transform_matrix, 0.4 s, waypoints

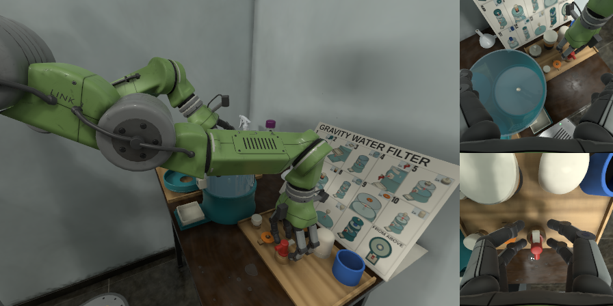R 555 -419 48, 0 0 -100, -27 -96 0, 35, tips 18 -26 146, 18 25 146, -18 26 146, -18 -25 146. L 538 -214 232, 46 -42 -78, -72 -69 -5, 126, tips 18 101 127, 18 -101 129, -18 -102 128, -18 101 129. Base. Camera 189 -596 471, 61 67 -42, 74 -67 1
right matrix: 0.962 -0.272 -0.004 0.555 -0.272 -0.962 0.000 -0.419 -0.004 0.001 -1.000 0.048; gripper: 0.035; thumb: 0.018 -0.026 0.146; index: 0.018 0.025 0.146; middle: -0.018 0.026 0.146; ring: -0.018 -0.025 0.146
left matrix: 0.522 -0.720 0.457 0.538 -0.588 -0.692 -0.419 -0.214 0.618 -0.050 -0.784 0.232; gripper: 0.126; thumb: 0.018 0.101 0.127; index: 0.018 -0.101 0.129; middle: -0.018 -0.102 0.128; ring: -0.018 0.101 0.129
base: 0.000 0.000 0.000

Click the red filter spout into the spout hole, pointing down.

right matrix: 0.962 -0.273 0.002 0.554 -0.273 -0.962 0.006 -0.419 0.000 -0.006 -1.000 0.046; gripper: 0.021; thumb: 0.018 -0.021 0.146; index: 0.018 0.020 0.146; middle: -0.018 0.020 0.146; ring: -0.018 -0.021 0.146
left matrix: 0.333 -0.898 0.289 0.553 -0.705 -0.440 -0.556 -0.200 0.626 -0.019 -0.780 0.244; thumb: 0.019 0.101 0.127; index: 0.018 -0.102 0.128; ring: -0.018 0.102 0.128
